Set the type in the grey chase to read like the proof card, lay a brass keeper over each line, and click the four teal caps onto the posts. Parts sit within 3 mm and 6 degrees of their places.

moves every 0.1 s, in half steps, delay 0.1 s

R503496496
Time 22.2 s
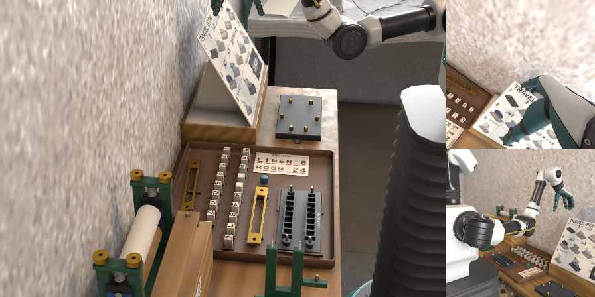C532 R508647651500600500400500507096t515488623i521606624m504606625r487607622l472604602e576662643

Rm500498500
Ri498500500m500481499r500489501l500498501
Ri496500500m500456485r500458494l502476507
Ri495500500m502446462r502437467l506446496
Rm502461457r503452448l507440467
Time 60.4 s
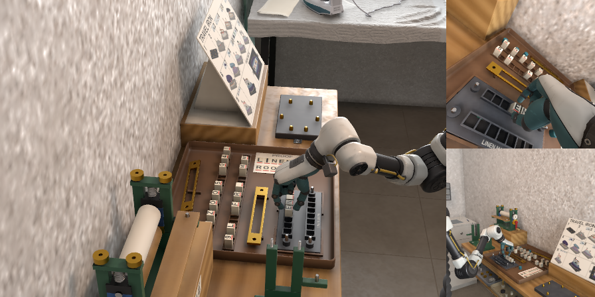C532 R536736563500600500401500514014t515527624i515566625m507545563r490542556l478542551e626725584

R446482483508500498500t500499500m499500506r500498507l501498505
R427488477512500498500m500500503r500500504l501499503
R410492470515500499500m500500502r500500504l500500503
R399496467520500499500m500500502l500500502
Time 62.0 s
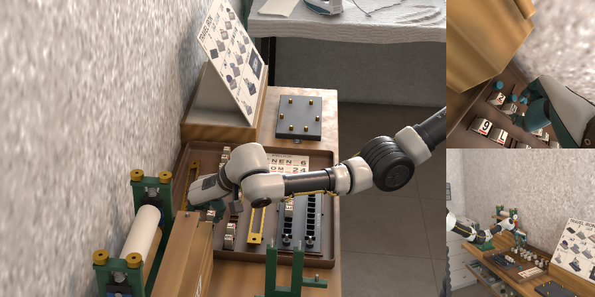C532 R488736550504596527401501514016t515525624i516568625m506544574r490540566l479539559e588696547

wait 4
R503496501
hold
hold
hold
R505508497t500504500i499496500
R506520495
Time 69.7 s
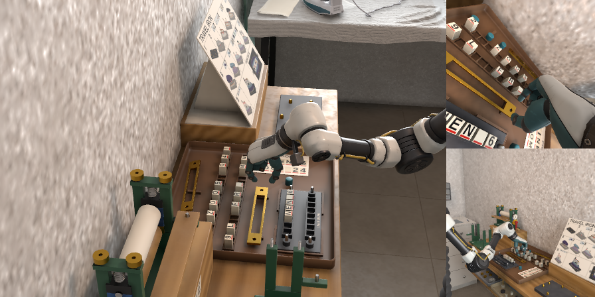C532 R520733591505597522401501515016t515525624i515569625m506544573r490541566l479539559e614714598

R450496607495498503500m500500501
R449496610495498503500
R449494610495500503500
R450494607495500503500
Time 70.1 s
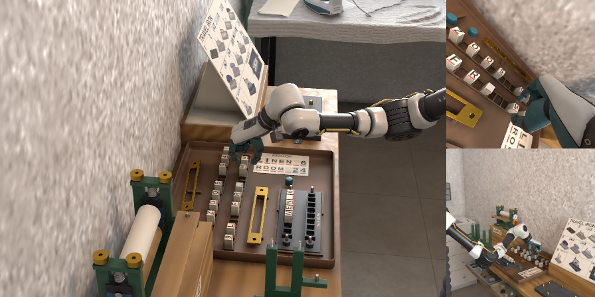C532 R511733610504598518401501514016t515525624i515569625m506544574r490540566l479539559e611705609

R452496602
R460500584498500501500
R471506565498500501500
R481512541
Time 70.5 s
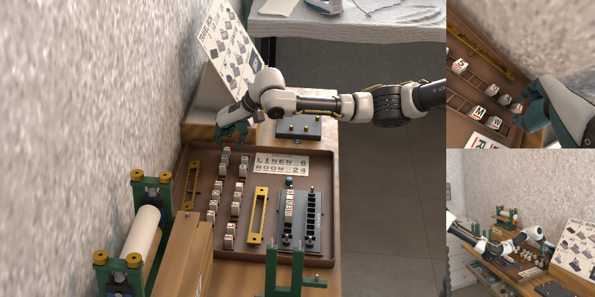C532 R502733629504599515401501514016t515525624i515569625m506544574r490540566l479539559e605696612

R491516521
R498510505
R503502501
hold
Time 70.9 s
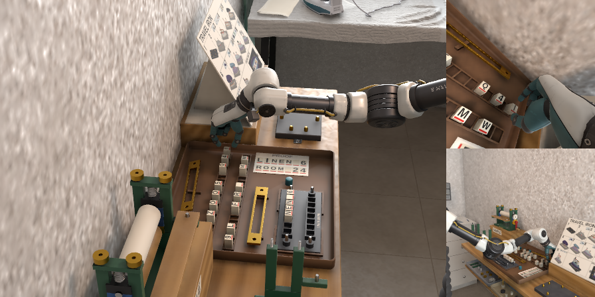C532 R499736633503599515401501514016t515525624i515569625m506544574r490540566l479539559e601695610

hold
hold
hold
R503496496
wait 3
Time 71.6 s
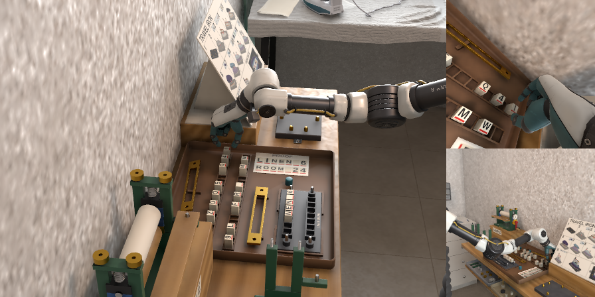C532 R499736633503599515401501514016t515525624i515569625m506544574r490540566l479539559e601695610

R502508499t500503500i500495500
R503520501
R503526501t500503501i500495500
R503518501t500503501i500495500
R504508498t500504500i501495500
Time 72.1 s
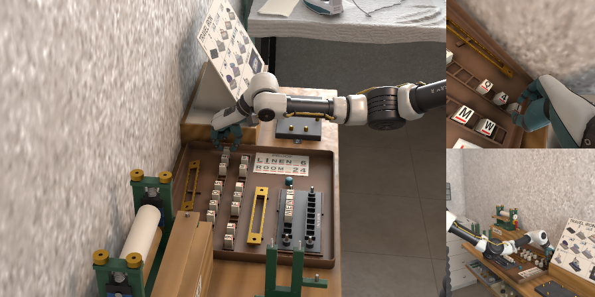C532 R499741633503599515401501514010t515528624i515563626m506544574r490540566l479539559e601696608

Rt500505500i501495500
Rt500502500i500498500
Rt501506498i501494498m500500499r500500499l500500499
Rt501511497i502489496m500500497r500500497l500500497
